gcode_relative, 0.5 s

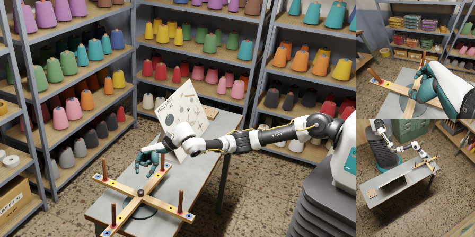R 542 -619 187, 54 15 -83, 27 -96 0, 20, tips 15 22 124, 15 71 126, 6 44 74, -9 40 65, -21 39 59. Base. Camera 1195 116 1044, -64 -56 -52, -68 73 6

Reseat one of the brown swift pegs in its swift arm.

G91 G1 X6.2 Y-0.9 Z-2.7 A0.0 B0.4 C0.0 S20.1
M100 (base) 64.6 -10.7 2.4
